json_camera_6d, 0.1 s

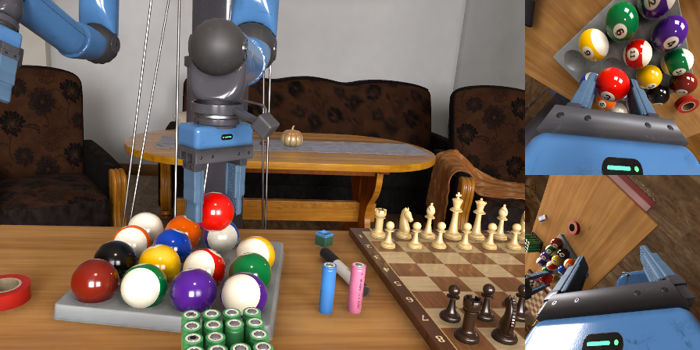R -466 -124 801, 0 96 -27, -83 15 53, 94. L -69 48 686, -5 97 24, -77 12 -63, 56. Base. Camera 316, 5 -97 -24
{"right": {"position": [-0.466, -0.124, 0.801], "rotation": [-0.553, -0.222, -0.803, -0.833, 0.145, 0.533], "gripper": 0.094}, "left": {"position": [-0.069, 0.048, 0.686], "rotation": [0.636, 0.218, -0.741, -0.770, 0.118, -0.626], "gripper": 0.056}, "base": [0.000, 0.000, 0.000]}

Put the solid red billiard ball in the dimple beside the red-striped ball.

{"right": {"position": [-0.466, -0.125, 0.802], "rotation": [-0.553, -0.222, -0.803, -0.833, 0.146, 0.533], "gripper": 0.094}, "left": {"position": [-0.070, 0.067, 0.691], "rotation": [0.636, 0.217, -0.741, -0.770, 0.117, -0.627], "gripper": 0.046}, "base": [0.000, 0.000, 0.000]}
